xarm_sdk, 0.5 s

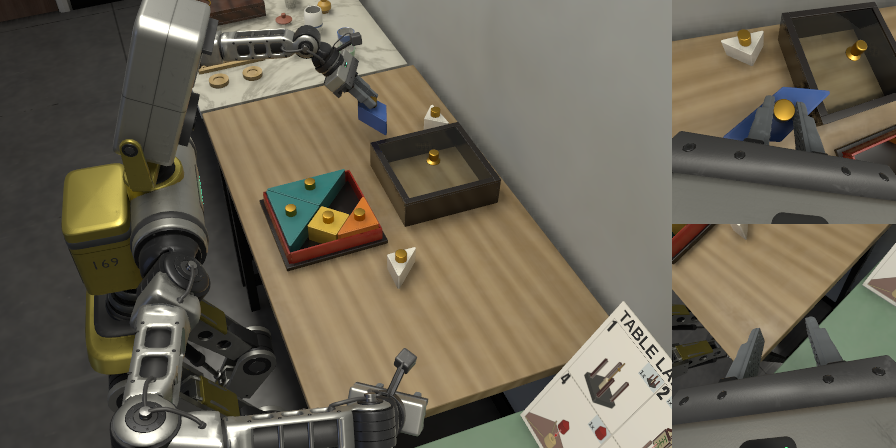R 365 -410 157, 35 61 -71, 87 -50 0, 51. L 532 408 142, 65 -26 -71, -38 -92 0, 24. Base. Camera 170 -1044 1192, 13 70 -70, 98 -22 -4
right.set_servo_cartesian([365.5, -409.5, 157.3, 179.8, -45.0, 60.3])
right.set_gripper_position(392)
left.set_servo_cartesian([532.2, 407.5, 141.6, -179.6, -44.8, -22.6])
left.set_gripper_position(182)
base.move(0.0, 0.0, 0.0)

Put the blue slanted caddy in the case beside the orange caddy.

left.set_servo_cartesian([474.9, 299.5, 142.5, -180.1, -45.0, -34.6])
left.set_gripper_position(74)
base.move(-0.1, 0.0, 0.0)
